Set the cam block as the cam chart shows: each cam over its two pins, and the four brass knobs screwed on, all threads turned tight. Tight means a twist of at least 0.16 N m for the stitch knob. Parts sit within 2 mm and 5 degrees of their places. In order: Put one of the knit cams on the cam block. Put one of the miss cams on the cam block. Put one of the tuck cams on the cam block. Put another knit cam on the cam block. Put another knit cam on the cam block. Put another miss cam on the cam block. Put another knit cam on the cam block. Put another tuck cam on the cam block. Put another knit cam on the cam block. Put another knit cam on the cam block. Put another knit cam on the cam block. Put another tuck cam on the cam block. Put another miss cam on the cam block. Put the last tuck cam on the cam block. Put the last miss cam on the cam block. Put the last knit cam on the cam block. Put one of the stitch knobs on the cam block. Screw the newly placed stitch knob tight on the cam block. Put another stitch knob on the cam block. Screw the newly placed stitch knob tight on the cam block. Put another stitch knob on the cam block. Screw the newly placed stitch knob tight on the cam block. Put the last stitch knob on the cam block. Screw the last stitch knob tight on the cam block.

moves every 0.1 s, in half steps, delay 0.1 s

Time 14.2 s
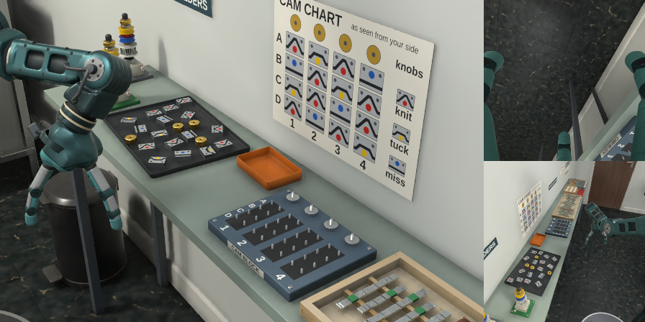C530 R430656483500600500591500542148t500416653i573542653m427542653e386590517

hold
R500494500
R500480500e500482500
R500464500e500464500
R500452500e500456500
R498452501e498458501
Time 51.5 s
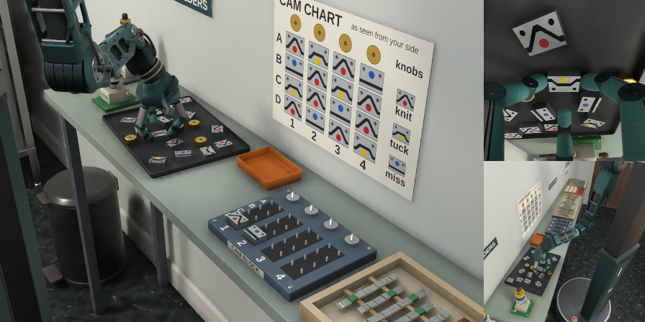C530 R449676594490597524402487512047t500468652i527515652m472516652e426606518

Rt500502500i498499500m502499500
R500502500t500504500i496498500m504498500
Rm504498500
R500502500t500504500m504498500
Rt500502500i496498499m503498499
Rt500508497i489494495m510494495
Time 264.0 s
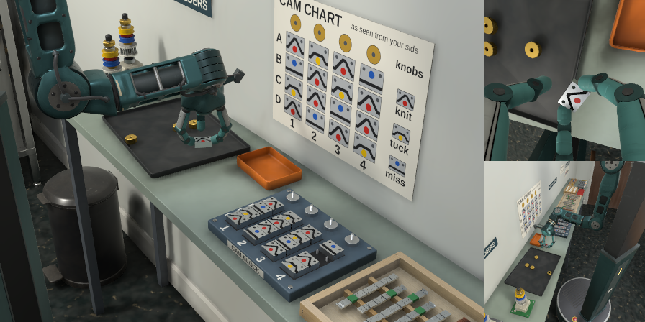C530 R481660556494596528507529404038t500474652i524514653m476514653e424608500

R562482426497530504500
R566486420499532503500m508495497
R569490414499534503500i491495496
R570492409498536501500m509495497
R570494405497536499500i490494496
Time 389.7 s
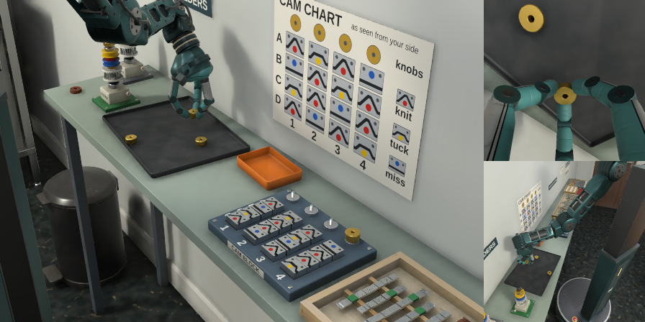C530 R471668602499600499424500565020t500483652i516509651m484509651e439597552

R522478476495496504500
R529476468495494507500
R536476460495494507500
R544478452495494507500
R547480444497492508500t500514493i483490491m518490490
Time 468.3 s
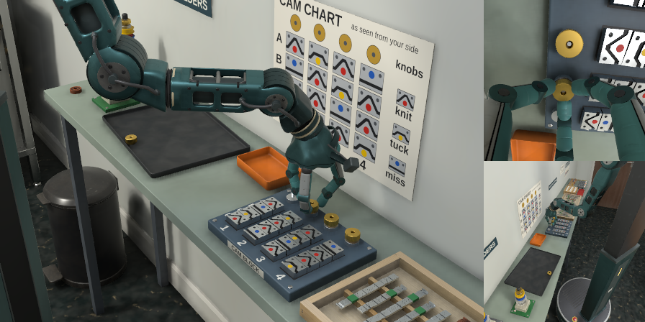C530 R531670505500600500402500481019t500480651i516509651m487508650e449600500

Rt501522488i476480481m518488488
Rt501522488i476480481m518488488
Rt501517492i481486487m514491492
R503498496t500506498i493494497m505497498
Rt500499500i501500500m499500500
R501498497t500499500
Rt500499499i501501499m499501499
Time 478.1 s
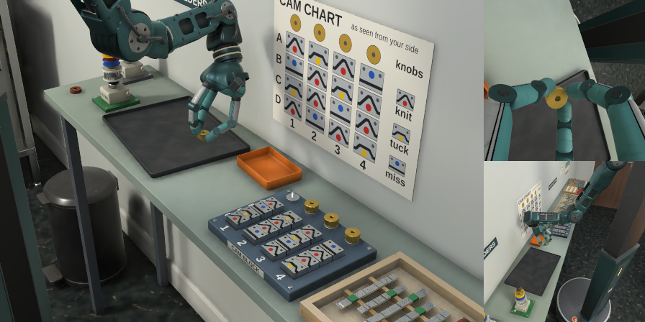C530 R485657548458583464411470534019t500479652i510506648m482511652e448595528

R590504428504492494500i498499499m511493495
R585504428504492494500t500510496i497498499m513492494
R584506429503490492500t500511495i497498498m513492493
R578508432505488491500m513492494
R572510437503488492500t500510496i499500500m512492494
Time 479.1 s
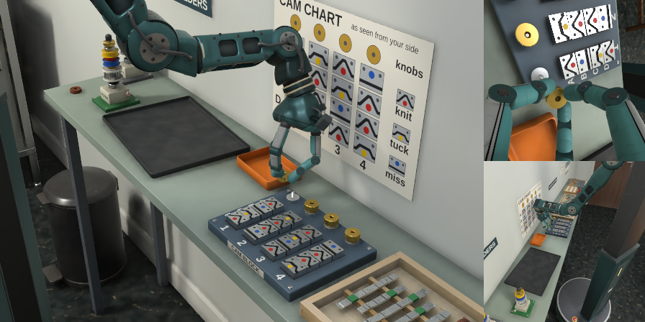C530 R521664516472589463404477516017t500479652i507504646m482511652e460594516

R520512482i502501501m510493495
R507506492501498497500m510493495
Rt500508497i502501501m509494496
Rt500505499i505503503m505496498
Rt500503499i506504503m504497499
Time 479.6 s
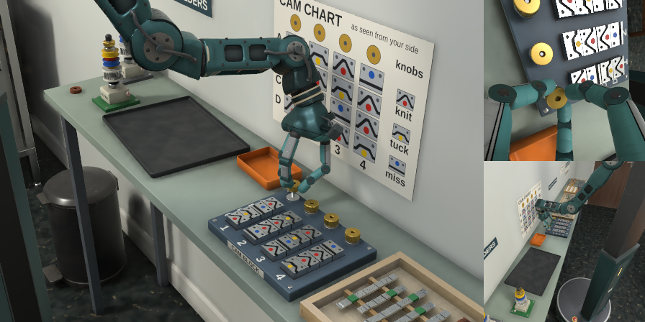C530 R523665514474589463404477514021t500478652i511506649m481511652e462593515

Rm504497498
Ri503502501m504497498
R499506503m504497498
R497510504501500497500m504497498
R499512503t500504498m505496498
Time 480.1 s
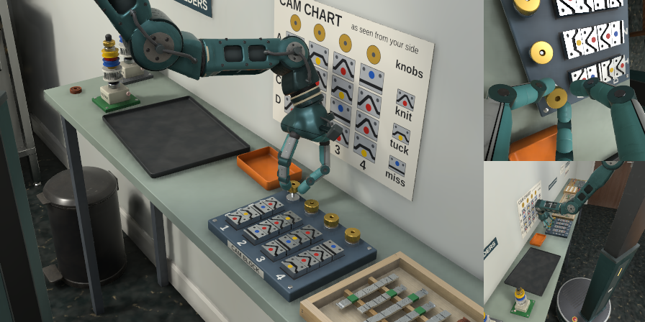C530 R523666515475589463403478514024t500478652i515509650m481511652e461593515

R498512501499500498500t500505498i499500500m505496498
R500510500m505496497
R500508500i498499499m506495497
Rm505496497
Rt500506498m505496498
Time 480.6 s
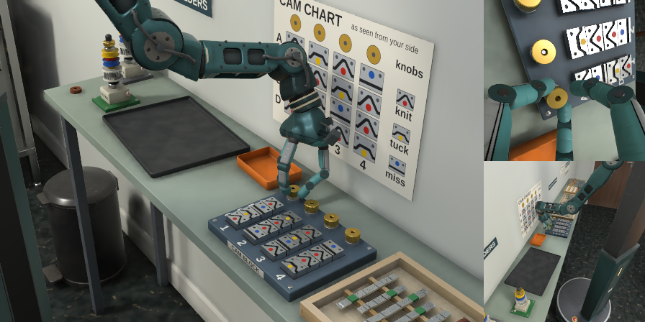C530 R523668515475589463403479515023t500478652i513508649m482511652e462593515

Rt500508497i497498499m507494497
Rt500509496i496497498m509493496
Rt500508497m507495497
Rt500502499i501500500m502498499
Rt500499500i504502501m499500500
Rt500498500i505503502m499501500
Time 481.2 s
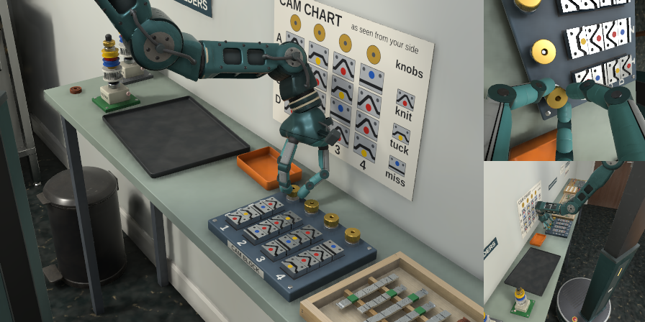C530 R523668515475589463403479515023t500477652i512507649m481511652e462593515

R501500502t500498500m498501500
R501498502t500498500i504502501m498501500
R500496500t500495500i507504501m495503500
Rt500495500i508505502
Rt500497500i508504502
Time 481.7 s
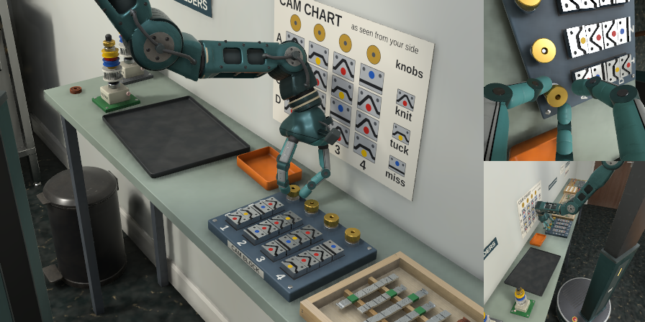C530 R523668515475589463403479515035t500472652i519511650m477513652e461593515

Rt500499500m498501501
Ri503502501
hold
R503496501
R500490500
R500486500
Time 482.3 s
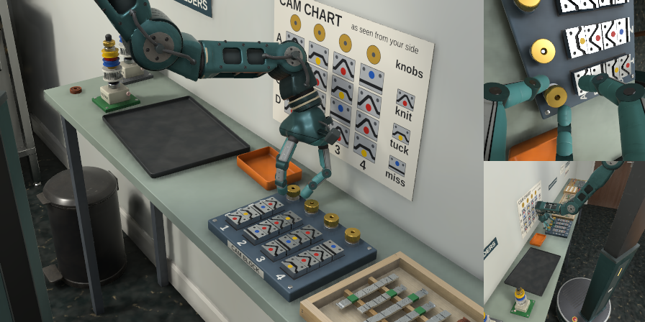C530 R523667515475589463403479515041t500471652i524514652m475515653e461593515

R500484500502500499500
R503486501508498498500
R502492499513496496500
R502496499519494493500
R502500499523492489500
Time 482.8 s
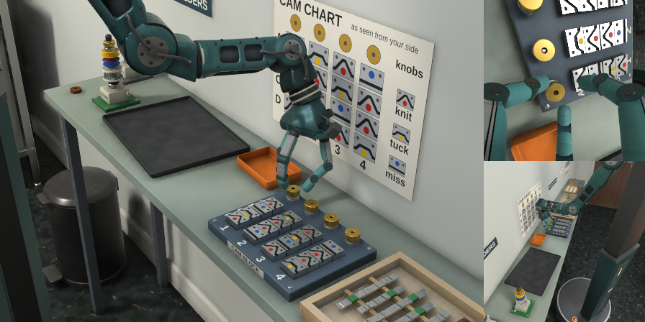C530 R523664515478592469403480511041t500471652i524514652m475515653e457596512

R502502499527492487500
R500504500526492485500
R500504500525492483500
R500504500523494483500
R500504500519496484500
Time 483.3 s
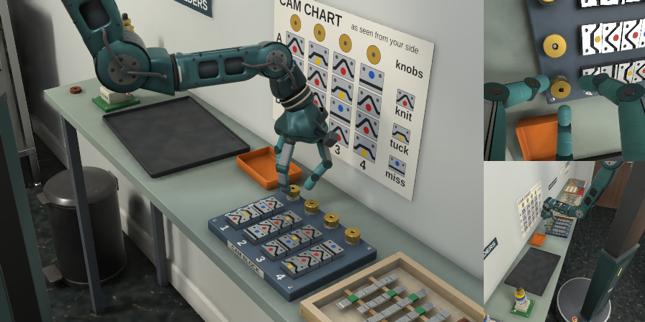C530 R524665516492599490400492500041t500471652i524514652m475515653e446600505

R498504501516498488500
R500510500510498493500
R500516500
R500516500
R500510500
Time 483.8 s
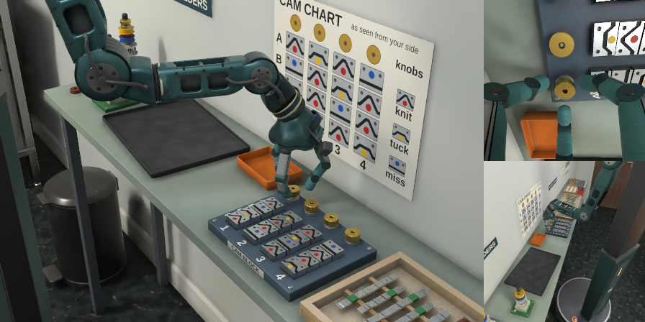C530 R524668516500600500400500498041t500471652i524514652m475515653e442601504

R500504500
R500502500
hold
hold
R499500498500504500500t500503500i498499500m503498500
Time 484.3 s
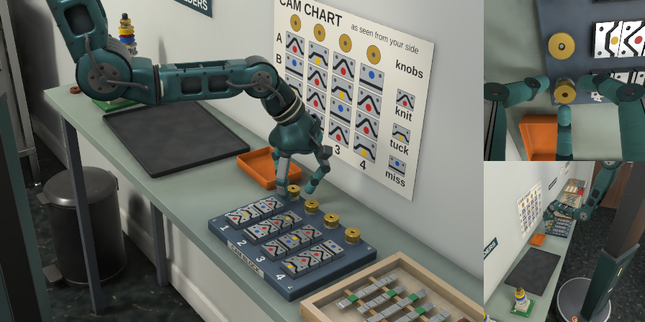C530 R524669516500600500400500498041t500471652i524514652m475515653e442601504

R499500498500510500500t500508500i493496500m508495500
R499500498500520500500t500512500i490494500m511494499
R499500498500532500500t500512500i490494500m510494499
R500500500500554500500t500503499i497498499m505497498
R500500500500578500500t500505497i494496496m509495495
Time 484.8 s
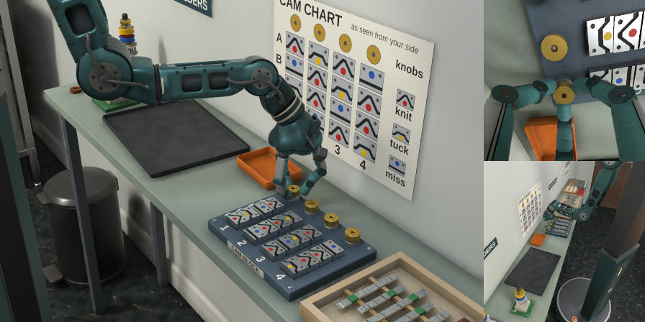C530 R524669516500600500403500524022t500481653i516509653m483510653e443601505

R500500500501598497500t500509495i489494493m514492492
R500500500501610497500t500510495m514492492
R502498499501614497500t500511494i488493493m515491491
R502498499503616496500t500512494i486492492m517490490
R502498499503616496500t500512494m518489490
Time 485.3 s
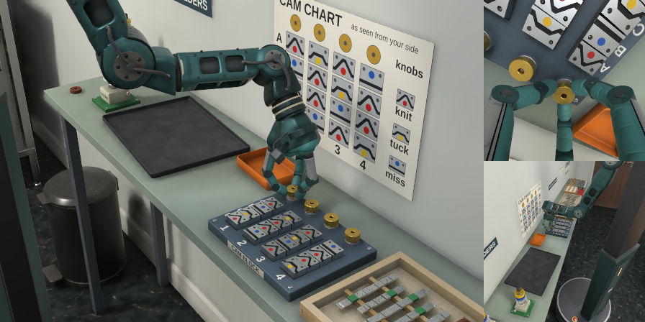C530 R524669516503600501467500594020t500482651i515509651m484509652e455597511

R502498499504614498500i485491491
R502498499505616497500
R502498499506616499500
R503498496507616501500
R503498496507614501500
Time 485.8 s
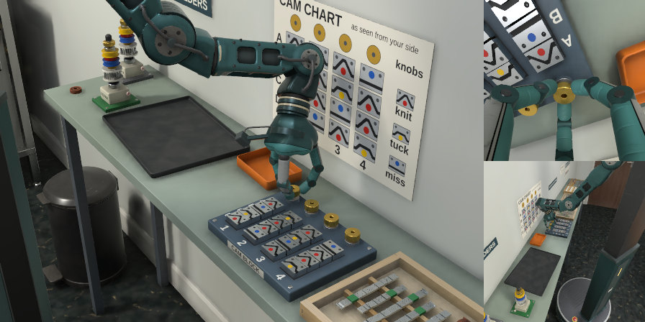C530 R524669516505600500557497582020t500482651i515509651m484509652e473586513

R501498497507616501500
R501498497507616501500
R501498497507616501500
R501498497509616500500
R501498497508618498500
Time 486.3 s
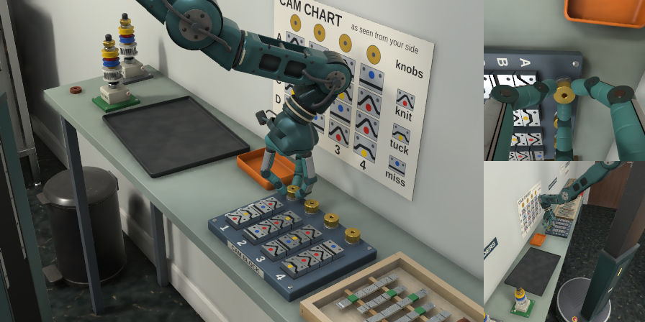C530 R524669516505600499599495491020t500482651i516509651m484509652e479583506

R501498497508618498500
R501498497509616500500
R501498497507616501500
R501498497505616502500
R501498497504618500500
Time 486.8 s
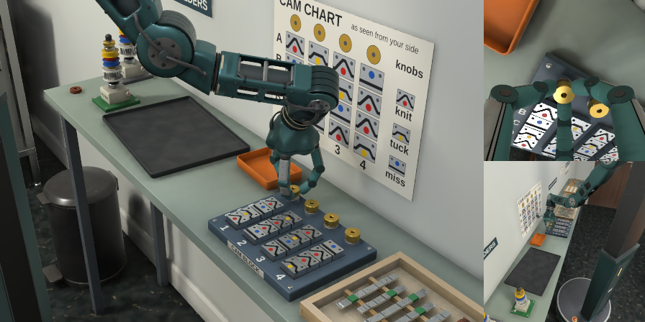C530 R524669516502600499531499405020t500481651i516509651m485509652e464593500

R501498497504618500500
R499498498504618500500
R499498498502618499500i486491492m516490490
R499498498500616500500
R499498498501606497500
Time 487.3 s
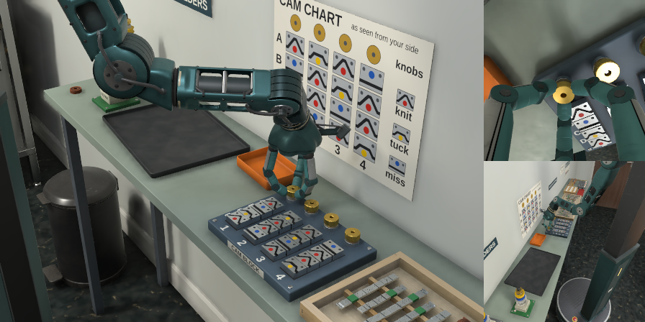C530 R524669516499600499432498427020t500481651i515509651m484509652e447600501

R500498500501596497500
R502498499501574497500i487491492m516489490
R502498499500538496500i487491492m516489490
Rt500511495i489492494m514490492
R502498499499502498500t500508497i492494496m511492494
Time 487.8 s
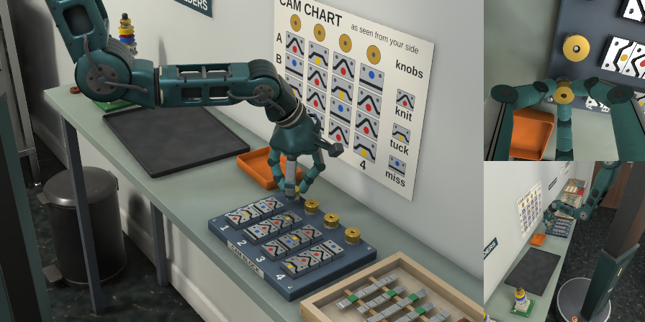C530 R524669516500600500404500470020t500481651i515509651m484509652e442602502

Ri492494496m511492494
Rt500508496i492493495m511492493
R502498499500498500500t500505498i496496498m507495497
R502496499500494500500t500501500i499500500m501499500
R500494500500484500500t500499500i501500500m499500500
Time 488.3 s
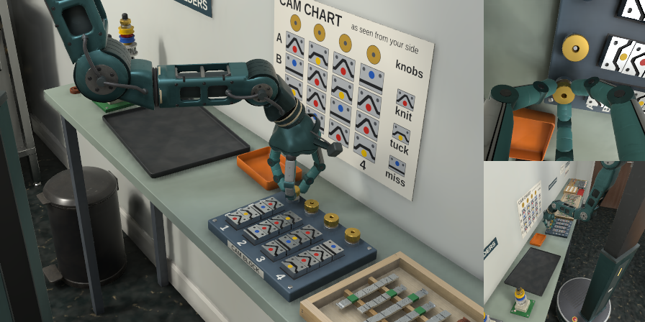C530 R524669516500600500405500470021t500481652i516509651m483510652e442601502

R499494498500464500500t500498500i501501500
R499494498500440500500t500498499i502501499m499501499
R499496498500418500500t500497499m498501499
R500498500501404497500t500497500i503502500m497501500
R500500500501394497500t500498500i502501500m498501500
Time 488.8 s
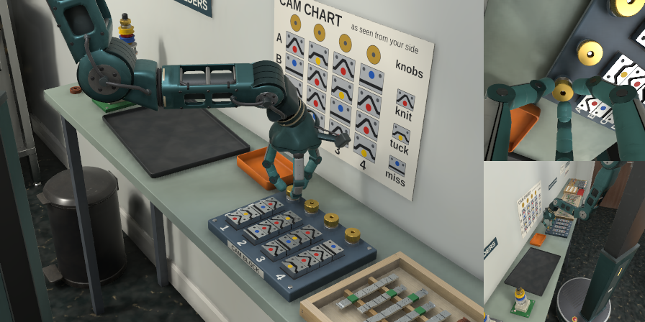C530 R524668516500600500438500421028t500477651i518511651m481511652e447600500

R502500499498386496500i503502501m498501501
R502498499498384496500t500499501
R503500501498384496500i502501501m498501500
R502500499496384497500
R500500500496384497500
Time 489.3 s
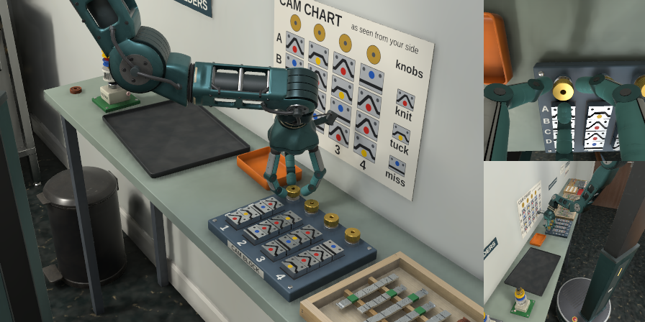C530 R524668515505600500539498408033t500475653i521512652m478513652e464593500

R498498501495384498500i501501500
R501498502495384498500t500499500
R501500502494384501500
R501500502494384501500
R501498502494384501500
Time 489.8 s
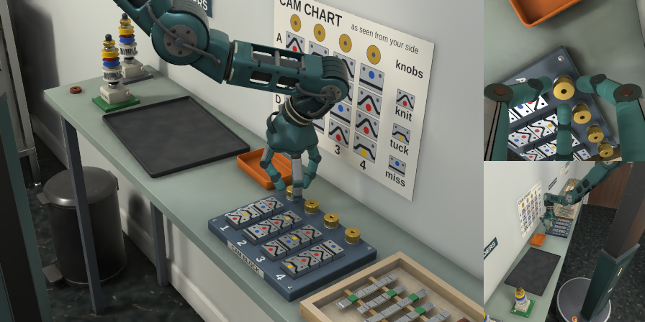C530 R524668515505600501598495479035t500474653i522513652m478513652e478583506

R499498503495386498500
R498498501495384498500
R497500499493384499500
R500500500493384499500
R500502500493386499500
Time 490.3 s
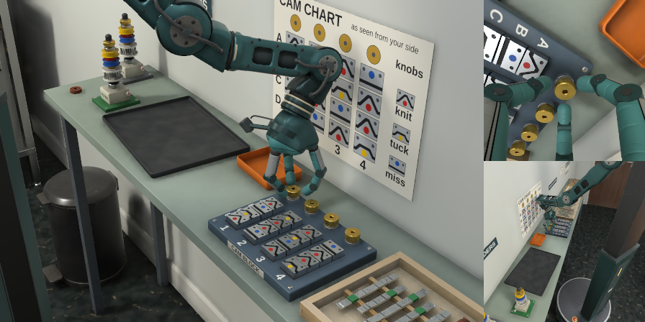C530 R524668516505600501565496576035t500474653i522513652m478513652e471588513

R500502500494386501500
R498500501495384503500
R498500501495384503500
R497500499496384502500
R499502498496386502500
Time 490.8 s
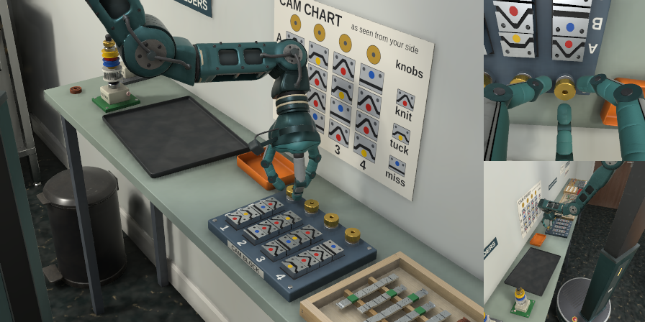C530 R524668516502600501465500594035t500474653i522513652m478513652e454597510

R499504498496386502500
R499506498498392501500
R500506500501400502500
R502504499500432500500
R501500497499472498500
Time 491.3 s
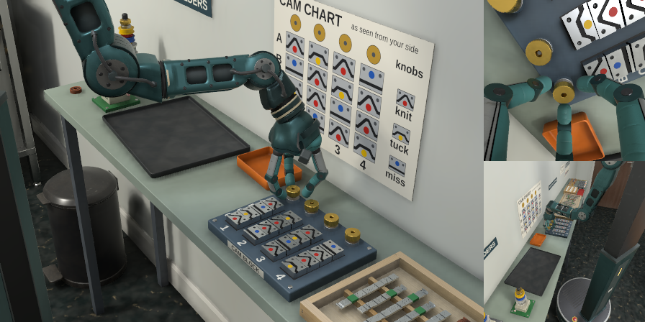C530 R524669516500600500403500524035t500474653i522513652m478513652e443601505

R499500498
hold
Rt500502500i499500500m501499500
R500500500500502500500t500508500i494497500m506497500
R500500500500508500500t500511500i490494500m510494500
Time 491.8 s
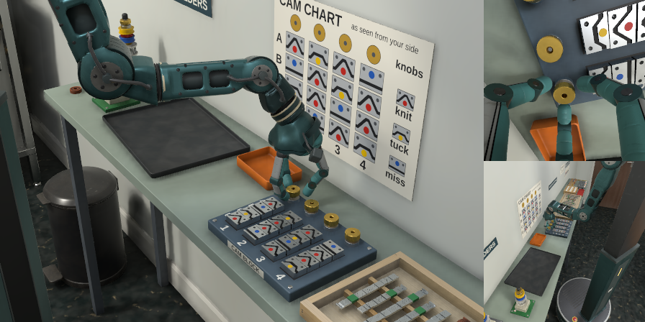C530 R524669516500600500402500519032t500476653i521512652m479512652e443601504

R500500500500518500500t500504498i495497498m505497498
R500500500500528500500t500507496i490494495m510494495
R498502501500550500500t500509495i489494493m513492492
R500500500502574499500i490494495
R500500500501596497500m512493494
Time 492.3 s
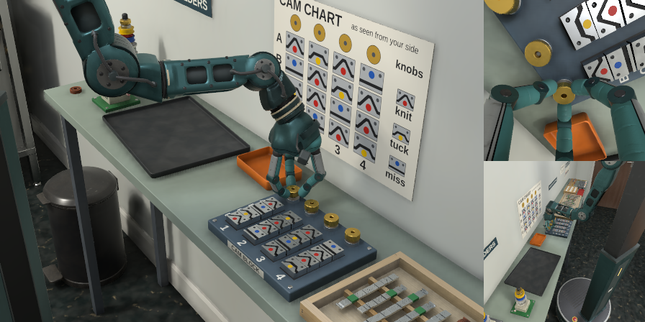C530 R524669516501600501421500561021t500482651i515509651m483510652e446600507

R500500500503612496500t500510496i489494495m513492494
R501500502503620496500t500511495i488493493m515491492
R501500502504620498500t500512494i486492492m517490491
R503500501504620498500t500513494i485491492m517489490
R502500499505620497500
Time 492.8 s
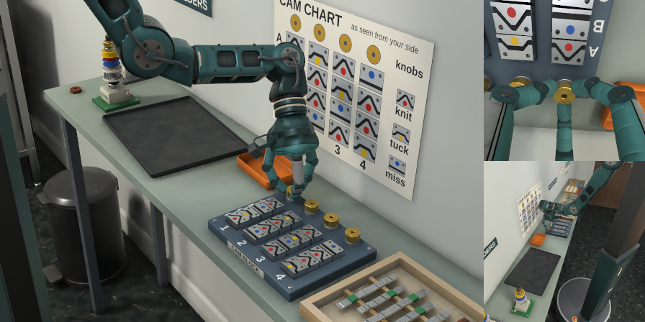C530 R524669516505600500517499598020t500482651i515509651m484510652e462593513

R502500499506620499500
R502500499507620501500
R502500499507620501500
R504500498507620501500
R504500498509622500500
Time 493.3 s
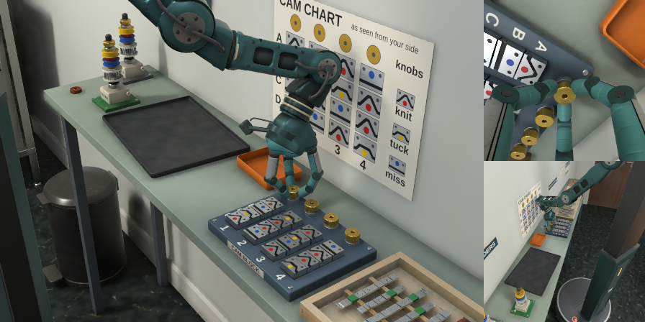C530 R524669516505600500592496540020t500482651i516509651m484509652e479582511

R501500497509622500500
R501500497509622500500
R503500496509622500500
R501500497506622499500
R501500497506622499500
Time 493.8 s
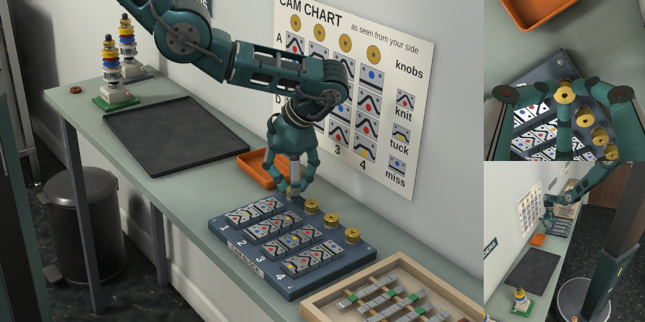C530 R524669516504600499569497428020t500482651i516509651m484509651e473587502

R501500497507622501500
R501500497507624501500
R501500497504622500500
R501500497503622501500
R499500498503620501500
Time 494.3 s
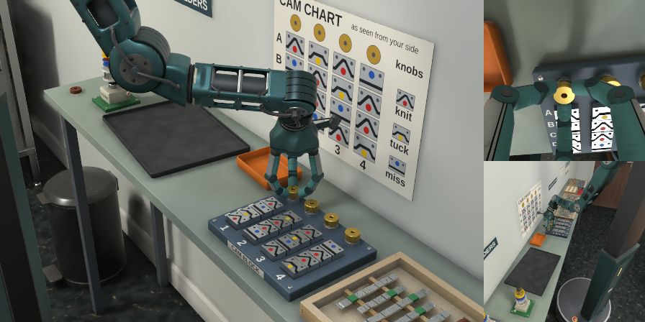C530 R524669516501600499476499403020t500482652i515509651m484509651e455598500

R499500498502618499500
R499500498502610499500
R499500498501598497500i485490492m516489491
R499500498499586498500i485490492m516489491
R500500500499554498500i486490491m516489490
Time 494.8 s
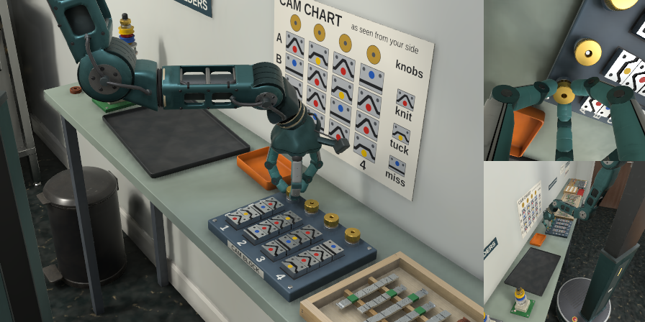C530 R524669516499600500407499462020t500482652i515509651m484509652e443601502

Ri486490491m516489490
Ri486490491m516489490
Rt500508496i491493495m511492494
Rt500506497i493495496m508494495
R500498500500496500500t500502499i498498499m503498499
R500496500500490500500t500499500i500500499m499500500
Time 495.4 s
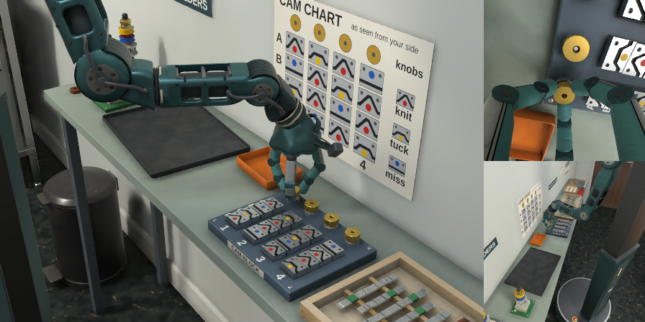C530 R524669516500600500405500470021t500481652i516509651m483510652e443601502

R499494498500472500500i501500500
R499494498500450500500t500499500i501501500m499501500
R500494500501428497500t500498500i502501500m498501500
R500496500501410497500t500497500i503502500m497502500
R500498500499396498500
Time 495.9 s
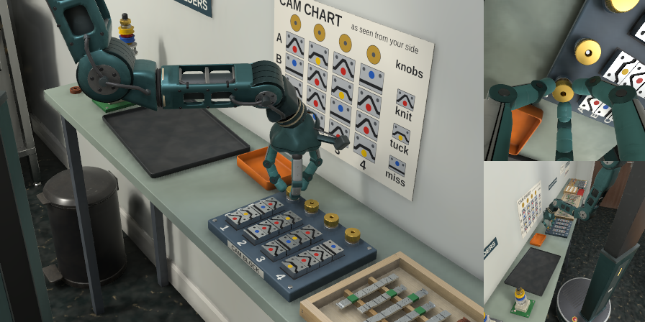C530 R523668516500600500432500426028t500477652i518511651m481511652e446601501

R502498499499388498500
R502500499500386496500t500499500i502501501
R502500499500384496500t500499500i502501501m499501500
R502500499496384497500t500498500i502501501
R502498499495384498500
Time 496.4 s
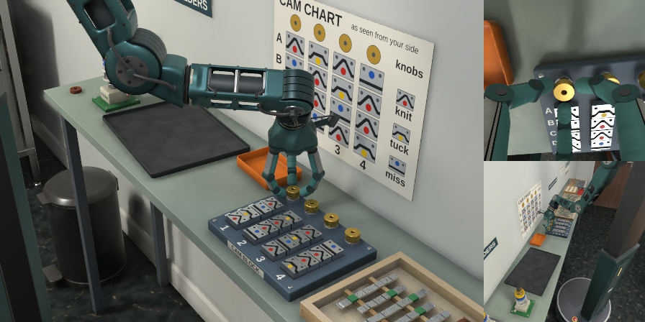C530 R524668516504600500530499405033t500475652i521512652m478513652e463594499

R500498500495386498500
R501500502495386498500
R501500502495384498500
R501498502496384500500
R499498503494386501500
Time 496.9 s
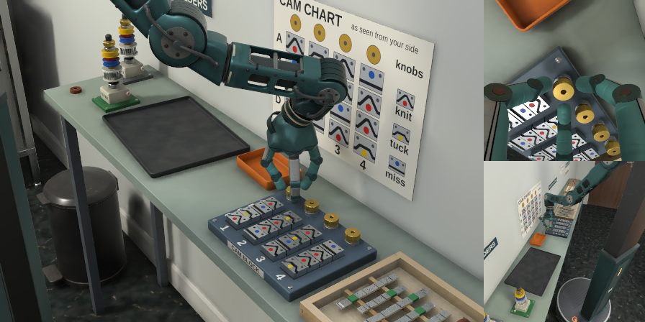C530 R524668516506600501595495470034t500474652i522512652m478513652e478584505

R499500503493386499500
R500500500493384499500
R500500500493384499500
R500500500493386499500
R498500501494386501500
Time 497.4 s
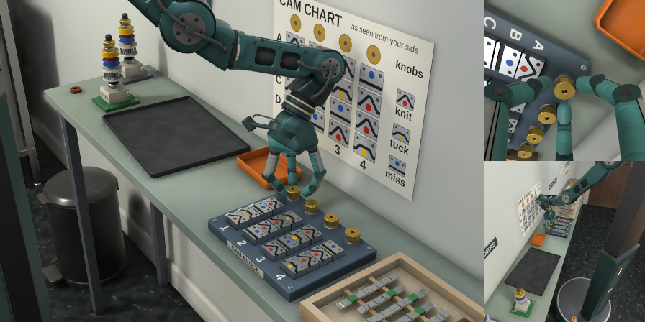C530 R524668516505600501572496569034t500474652i522512652m478513652e473587513

R498500501494384501500
R497500499494384501500
R497500499495386503500
R500502500496386502500
R500506500496384502500
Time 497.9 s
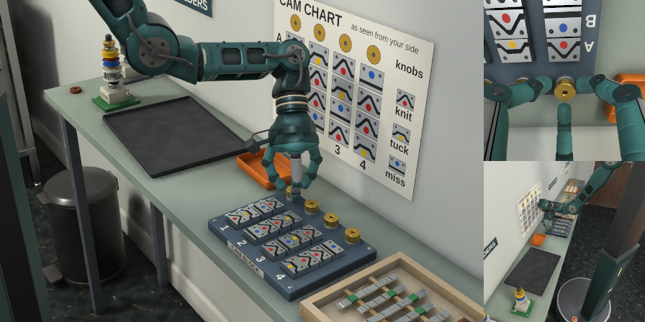C530 R524668516502600501464500593034t500474652i522512652m478513652e455597511

R499508498496386502500
R499506498498418501500
R499502498500464500500
hold
hold
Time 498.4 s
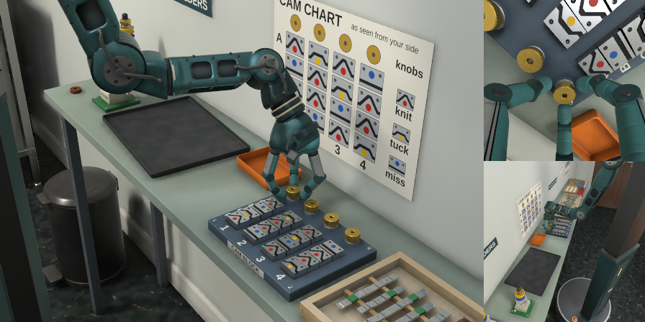C530 R524669516501600500418501558034t500474652i522512652m478513652e447600507

hold
hold
R497500499500504500500t500503500i497498500m503498500
R497500499500510500500t500509500i492495500m508496500
R500498500500520500500t500505500i498499500m503498500
